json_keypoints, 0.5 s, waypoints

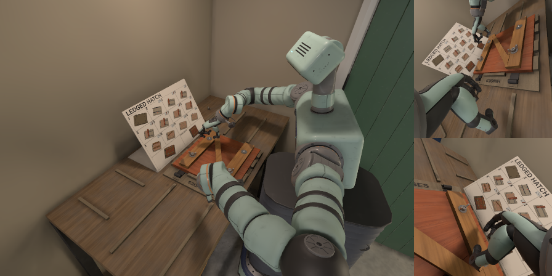R 479 -76 97, 1 0 -100, 98 20 1, 22, tips 14 15 91, 14 62 92, 5 37 63. L 394 252 122, 0 0 -100, -64 77 0, 27, tips 13 -12 91, 13 -67 91, 6 -37 62. Base. Camera 250 709 713, 23 -76 -60, -95 -30 1
{"right": {"points": [478.2, -76.6, 217.0, 458.9, -80.5, 96.8, 499.7, -72.2, 97.2], "thumb": [13.7, 15.4, 90.6], "index": [13.7, 62.5, 91.9], "middle": [5.4, 36.8, 62.6]}, "left": {"points": [393.6, 252.2, 242.0, 378.6, 270.2, 122.0, 408.6, 234.0, 122.0], "thumb": [13.0, -12.1, 90.8], "index": [13.0, -66.9, 91.4], "middle": [5.6, -36.7, 62.4]}, "base": [0.0, 0.0, 0.000]}

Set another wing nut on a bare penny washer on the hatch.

{"right": {"points": [463.3, -191.5, 208.5, 446.2, -195.5, 88.5, 480.0, -187.5, 88.5], "thumb": [13.8, 21.3, 89.7], "index": [15.2, 53.4, 89.9], "middle": [5.4, 36.8, 60.6]}, "left": {"points": [393.6, 252.1, 242.0, 378.5, 270.2, 122.0, 408.5, 234.0, 122.0], "thumb": [13.8, -12.2, 91.0], "index": [13.4, -67.4, 91.1], "middle": [5.6, -36.7, 62.5]}}
